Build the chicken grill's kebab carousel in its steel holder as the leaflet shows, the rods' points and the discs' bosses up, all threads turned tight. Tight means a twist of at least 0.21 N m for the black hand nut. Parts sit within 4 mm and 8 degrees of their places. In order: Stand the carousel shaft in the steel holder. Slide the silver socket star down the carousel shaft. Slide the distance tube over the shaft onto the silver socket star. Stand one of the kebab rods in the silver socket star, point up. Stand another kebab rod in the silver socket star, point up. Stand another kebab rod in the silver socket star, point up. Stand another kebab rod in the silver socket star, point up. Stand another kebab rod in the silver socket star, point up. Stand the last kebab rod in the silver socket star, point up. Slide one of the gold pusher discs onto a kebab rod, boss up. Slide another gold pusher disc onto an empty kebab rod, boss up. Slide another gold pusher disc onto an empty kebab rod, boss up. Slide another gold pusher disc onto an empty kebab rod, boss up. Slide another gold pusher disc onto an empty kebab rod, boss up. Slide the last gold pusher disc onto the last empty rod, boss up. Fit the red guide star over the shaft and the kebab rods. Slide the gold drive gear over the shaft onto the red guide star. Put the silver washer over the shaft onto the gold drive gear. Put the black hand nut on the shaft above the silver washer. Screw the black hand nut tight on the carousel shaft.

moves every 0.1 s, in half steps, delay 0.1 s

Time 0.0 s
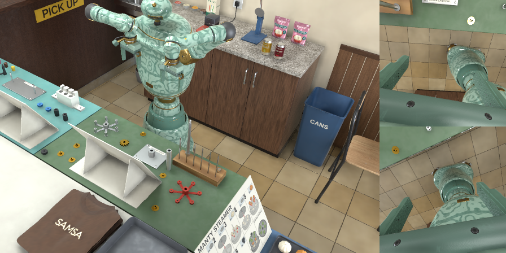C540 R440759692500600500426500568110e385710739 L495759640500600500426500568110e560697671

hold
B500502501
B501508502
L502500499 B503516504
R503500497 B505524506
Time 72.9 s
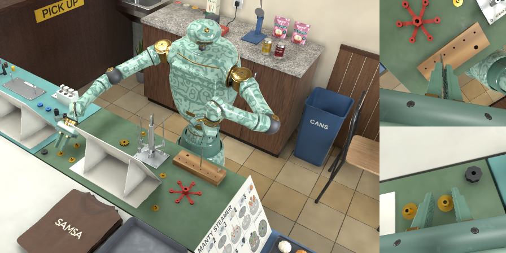C540 R357828592461571441417500555030e416777686 L532787566482598498488500599005e607762576

L406488541
L408486540
L408486542e408490494
L409484544e406490501
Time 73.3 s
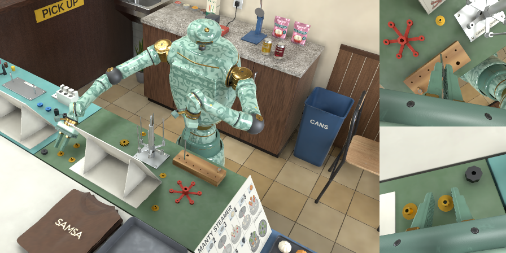C540 R357828592461571441417500555030e416777685 L512784575483599498488500599005e588759572

L409484544e404486506
L411478545e409478510
L419478545e417476514
L448482530e448484514
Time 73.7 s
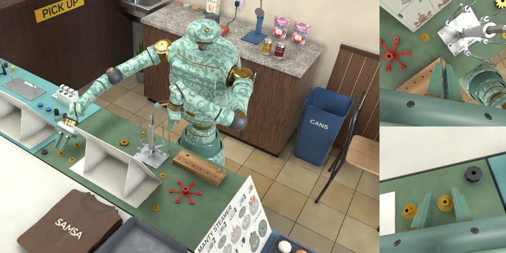C540 R357828592461571441417500555030e416777686 L495782583483599498488500599005e568755573

hold
hold
L504500499
L500502500
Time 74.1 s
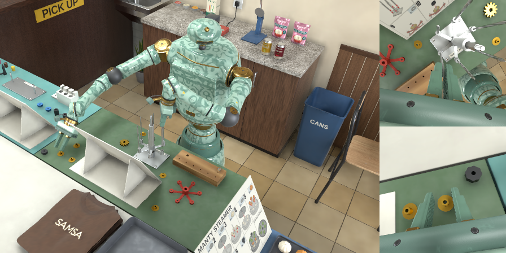C540 R357828592461571441417500555030e416777685 L487779588483598498488500599005e561753575

L502518499
L504536499
L504548499
L502546501
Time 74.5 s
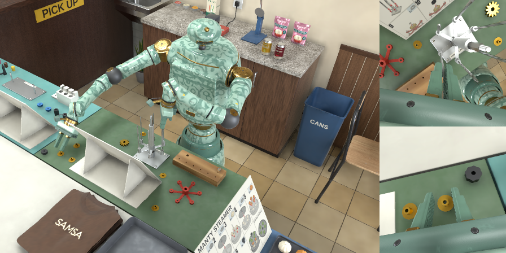C540 R356828592461571441417500555030e416777685 L487782588482598498488500599005e562756575

L502530501
hold
hold
hold
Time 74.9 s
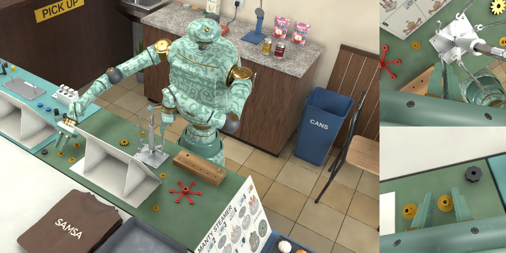C540 R357828592461571441417500555030e416777685 L487789588482598498488500599005e563761575

L500500500499502498500
hold
hold
hold
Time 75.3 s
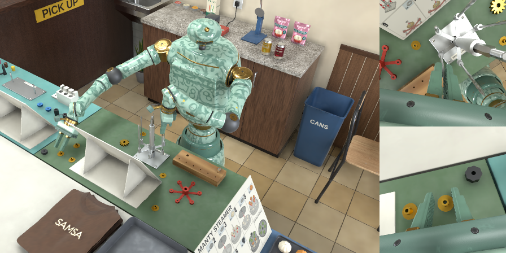C540 R357828592461571441417500555030e416777685 L487789588483598498489500599005e563761575

hold
R502522499 L502498501500498500515
R501542498500500500495 L502494501
R503538497 L500472500500500500500
